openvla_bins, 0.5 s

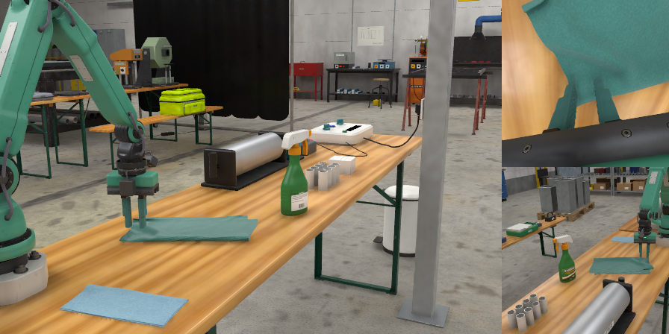R -275 132 1254, 1 98 22, 99 2 -14, 24. Camera 435, -1 -98 -22

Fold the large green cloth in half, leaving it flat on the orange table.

181 95 150 129 193 142 55
